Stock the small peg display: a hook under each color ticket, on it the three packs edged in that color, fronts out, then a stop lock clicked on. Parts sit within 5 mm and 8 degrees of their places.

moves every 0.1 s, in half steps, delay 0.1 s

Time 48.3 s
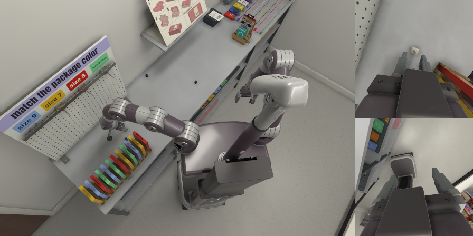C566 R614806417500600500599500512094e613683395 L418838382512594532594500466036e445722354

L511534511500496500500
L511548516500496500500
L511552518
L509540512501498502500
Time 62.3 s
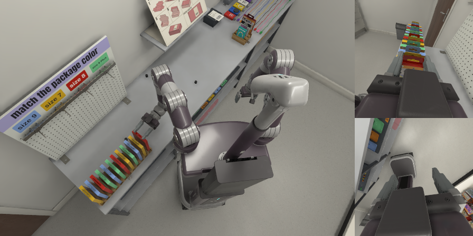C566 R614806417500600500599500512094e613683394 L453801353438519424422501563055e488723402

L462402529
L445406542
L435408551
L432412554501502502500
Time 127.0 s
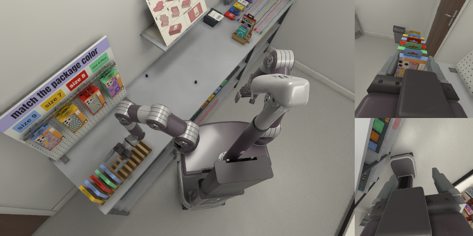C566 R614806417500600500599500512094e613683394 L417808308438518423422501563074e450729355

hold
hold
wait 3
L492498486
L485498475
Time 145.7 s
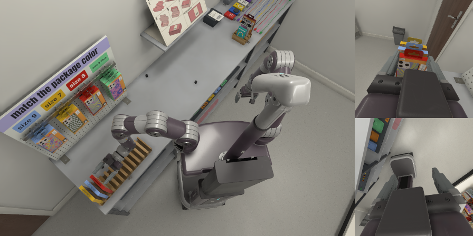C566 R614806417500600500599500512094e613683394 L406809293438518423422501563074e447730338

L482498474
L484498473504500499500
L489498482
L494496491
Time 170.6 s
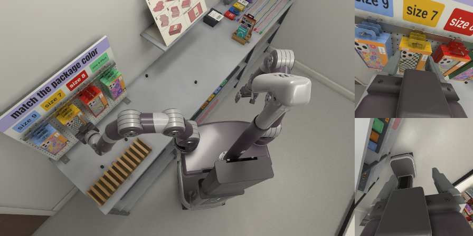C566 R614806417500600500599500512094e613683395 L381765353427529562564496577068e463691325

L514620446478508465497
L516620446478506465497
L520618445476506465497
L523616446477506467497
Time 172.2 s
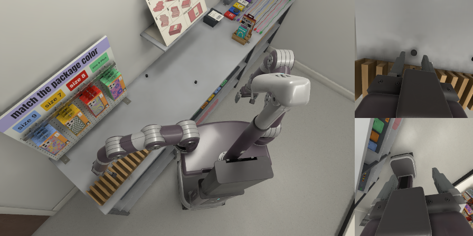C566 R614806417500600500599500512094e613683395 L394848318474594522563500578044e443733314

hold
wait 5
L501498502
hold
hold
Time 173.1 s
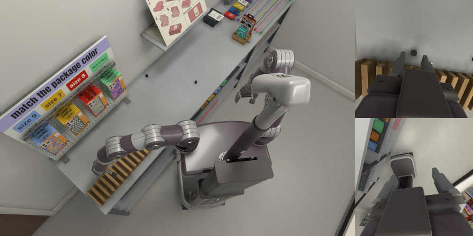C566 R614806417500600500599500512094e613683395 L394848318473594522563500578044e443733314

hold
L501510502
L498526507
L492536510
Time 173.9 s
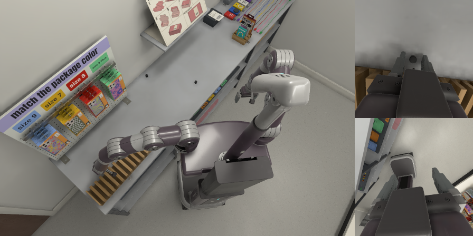C566 R613806417500600500599500512094e613683395 L391857321474594522563500578044e442743316

L502500499
hold
L502498499500498500460
L502498499500498500460
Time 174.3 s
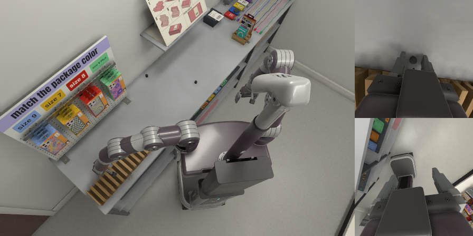C566 R614806417500600500599500512094e613683395 L391858321473594522563500578044e442744316

L502498501500500500460
L502498501500500500481
hold
hold
L507476494
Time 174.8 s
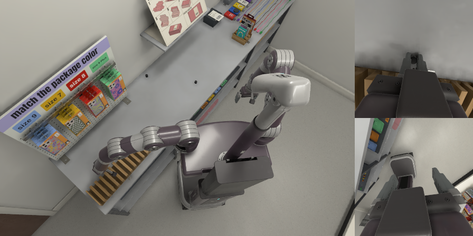C566 R614806417500600500599500512094e613683395 L391858321473594521562500578018e442744316

L510452491504502501500
L500420492519504507500
L484396494533506514500
L465380499544506525500
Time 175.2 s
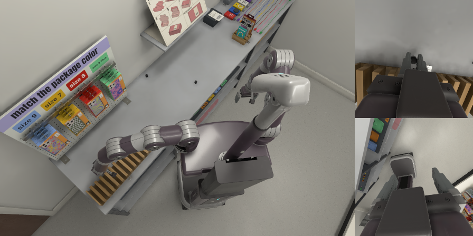C566 R614806417500600500599500512094e613683395 L392848320471592527563497578018e443735313

L451374503549504534500
L446372506547500543500
L446368506547498550500
L450364505545496552500
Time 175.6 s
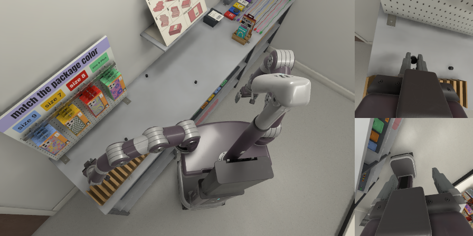C566 R614806417500600500599500512094e613683395 L382823320453570554567488574018e448726304

L455362504544494554500
L461360502544492556500
L465358501543492559500
L469358500543490561500
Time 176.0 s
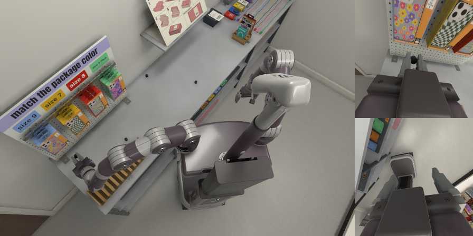C566 R614806417500600500599500512094e613683395 L372794321431526567567491573018e451723301

L473362501541490559500
L476380504535490553500
L476404511528490542500
L474442518518494526500
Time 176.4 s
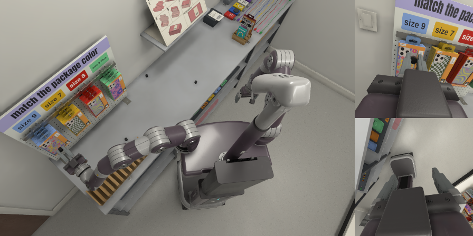C566 R614806417500600500599500512094e613683395 L365766322425478562564497576018e449726303

L473476522
L480494518
L488496509501498502500
hold
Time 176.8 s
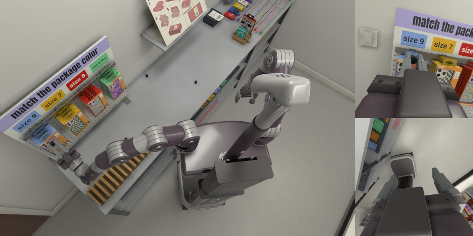C566 R614806417500600500599500512094e613683395 L359759325427465558563499578018e447729307

hold
hold
hold
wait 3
L492496508
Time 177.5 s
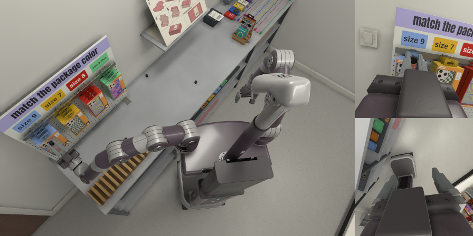C566 R614806417500600500599500512094e613683395 L358758326427464558562499578018e446729308

L482496517
L479498520500502500500
L479496520
L484496517
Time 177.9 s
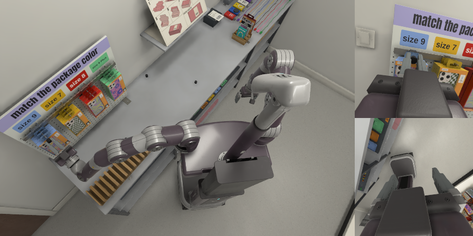C566 R614806417500600500599500512094e613683395 L354758329427464559563499578018e445732310

L487496512
L487496512
L485494514
L483494515
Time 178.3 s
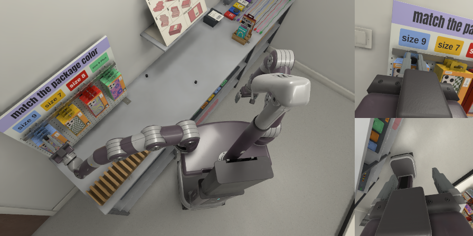C566 R614806417500600500599500512094e613683395 L350758332428464559563499578018e444734312

L479494520
hold
hold
L489498511
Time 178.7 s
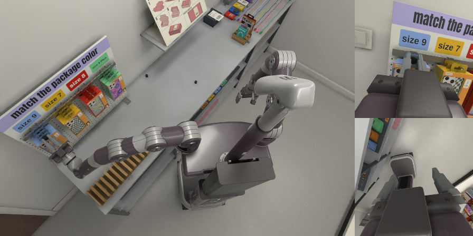C566 R614806416500600501599500512094e613683395 L350757332427464558563499578018e443736313

L497500505
L499500504
hold
hold
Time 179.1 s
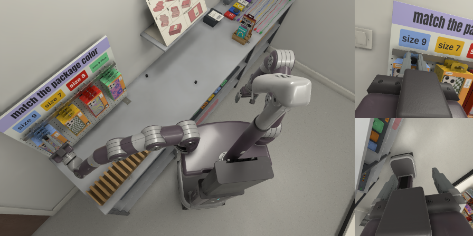C566 R614806417500600500599500511094e613683395 L350758332427464558563499578018e443735313

L501500504
L506500500
L506500498
hold
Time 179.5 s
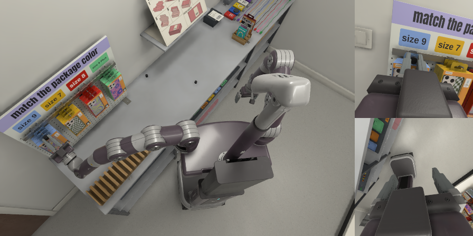C566 R613806417500600500599500511094e613683395 L350758332427464558563499578018e444734312

hold
hold
hold
L506498498500500500526
hold
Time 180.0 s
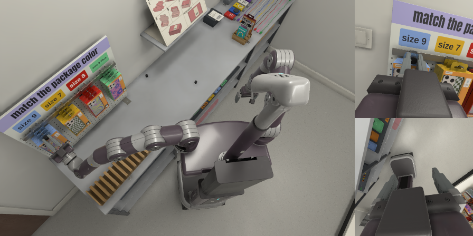C566 R614806417500600500599500512094e613683395 L350758332427464558563499578018e444734312

hold
hold
L511500493
L529504484499500498500
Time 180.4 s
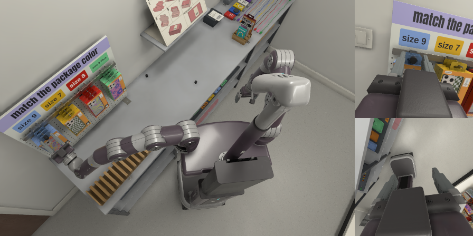C566 R614806417500600500599500512094e613683395 L351758332427464558563499578044e444734312

L548524485492500488500
L562556500483500476500
L570584520476500465500
L567600540472500458500
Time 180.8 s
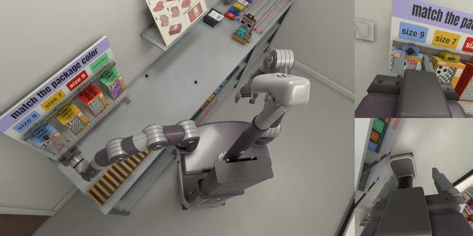C566 R614806417500600500599500512094e613683395 L360765330424475560562498578044e447726309

L564606551469502455500
L564608553467504453500
L570606552465504454500
L575602548465502454500
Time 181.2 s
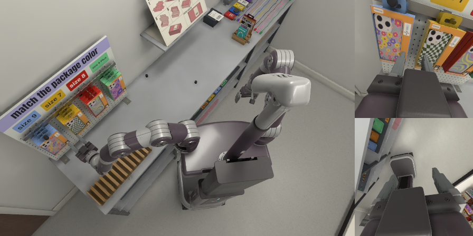C566 R614806417500600500599500512094e613683395 L374787340422514561561494579044e450718313

L577598547467502455500
L581596546467504455500
L584594543465504456500
L588590540465504456500
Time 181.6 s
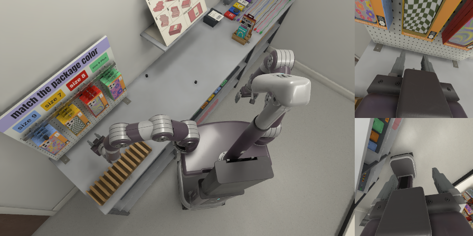C566 R614806417500600500599500512094e613683395 L390810351435553554561493579044e450713322

L592586539465504456500
L595584536463504454500
L596582534461504455500
L593578531457504458500
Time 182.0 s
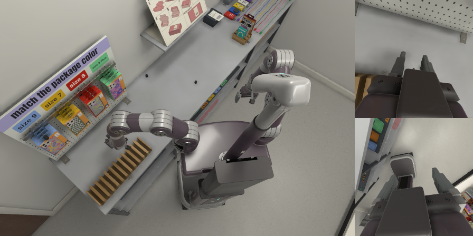C566 R614806417500600500599500512094e613683395 L410830359460584537561494579044e450713337

L575568525461504465500
L546554517473504478500
L522540506485502490500
L509522502495500495500
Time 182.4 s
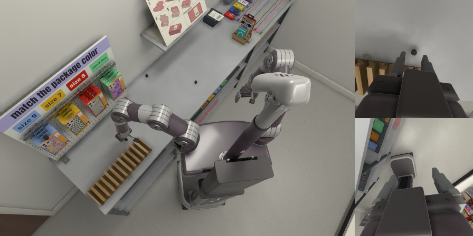C566 R614806417500600500599500512094e613683395 L425845365485598513563499578044e449720353

L504508499
hold
hold
hold
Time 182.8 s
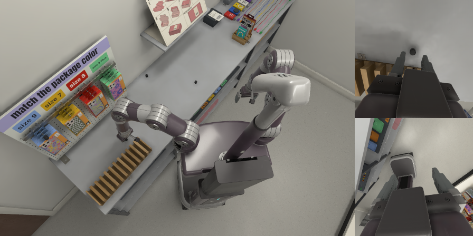C566 R614806417500600500599500512094e613683395 L426848366487599511563500578044e449723355

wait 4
L501498498
hold
hold
L499512498
L498526499
L496536499
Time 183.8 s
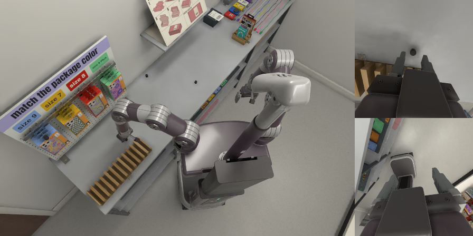C566 R614806417500600500599500512094e613683395 L426850365487598511563500578044e448724355

L494536502
L498526501
L500514500
hold
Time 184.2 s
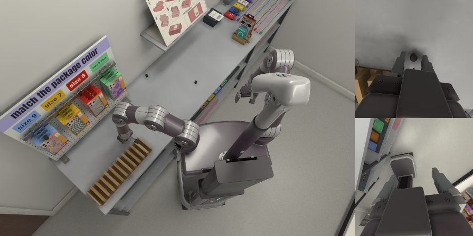C566 R613806417500600500599500512094e613683395 L425857366487599511563500578044e447732355

hold
hold
hold
L502498499500500500460
L502498499500500500460
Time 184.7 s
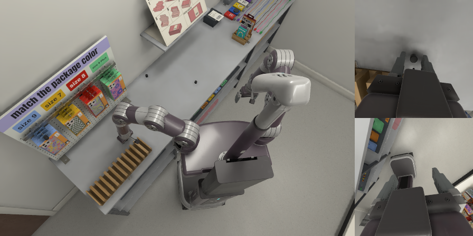C566 R614806417500600500599500512094e613683395 L425858366487598511563500578044e447733355

L501498498500500500463
L501498498
hold
hold
L505476496501500502500
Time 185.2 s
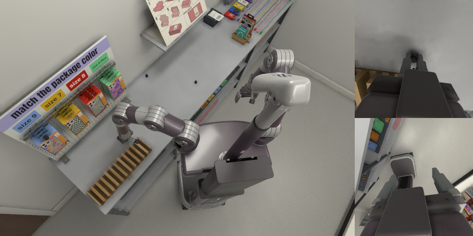C566 R614806417500600500599500512094e613683395 L425858366487599511563500578018e447733355

L504448493504500505500
L487418491518500514500
L468396490532500527500
L451384488542498538500
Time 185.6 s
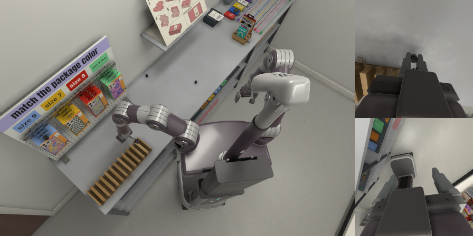C566 R614806417500600500599500512094e613683395 L424848365481597516562499578018e450724351

L438378486544498546500
L434376485545498550500
L436374484543498551500
L440370483541498551500
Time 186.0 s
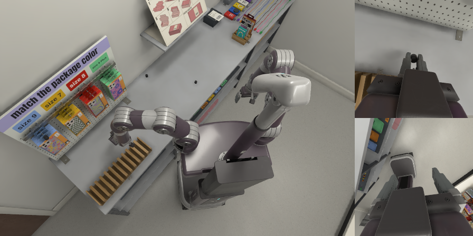C566 R614806417500600500599500512094e613683395 L411822362452577543562495578018e454710336

Re501500502 L445368480541498551500e522484452
L448366477539498552500
L452364476539498552500
L456362475539498554500
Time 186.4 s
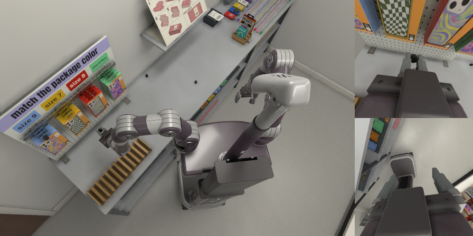C566 R614806417500600500599500512094e613683395 L398795358429539559562496578018e459705326

L460364474539498554500
L463378479534500549500
L465400487527502540500
L468438503519500524500
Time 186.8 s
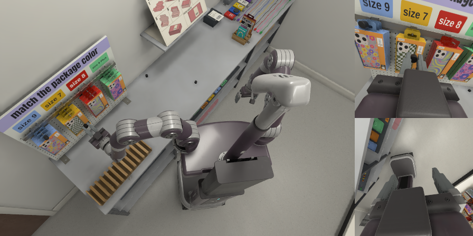C566 R614806417500600500599500512094e613683395 L389767353422495562562499578018e459705321

L469474517509500510500
L478492518
L489496511
L497498505
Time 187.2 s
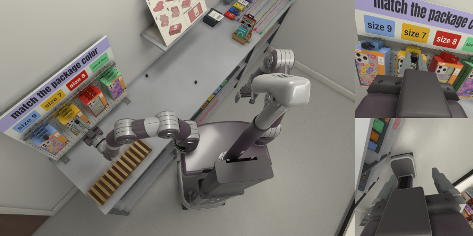C566 R614806417500600500599500512094e613683395 L382759355423481561563499578018e457708323

hold
hold
hold
hold
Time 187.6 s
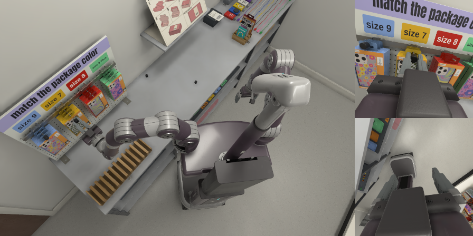C566 R614806417500600500599500512094e613683395 L381759356423481561563499578018e456708324

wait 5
L504498499
hold
L504496499
hold
L501498502
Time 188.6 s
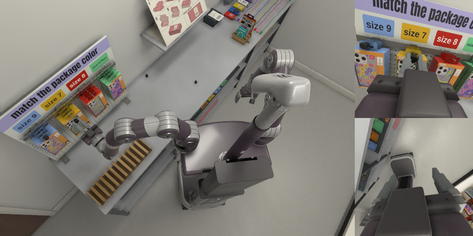C566 R614806417500600500599500512094e613683395 L381759356423481561563499578018e456708324

L492498508
L483496515
L480496518
L480498520
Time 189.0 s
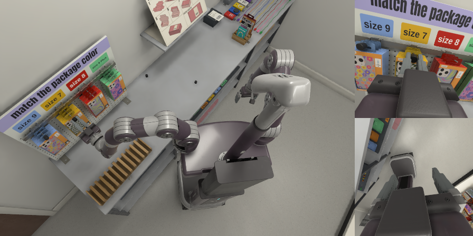C566 R614806417500600500599500512094e613683395 L378759358424481562563499578018e455708325

L484498517
L487496512
L487494512501500502500
L483494515
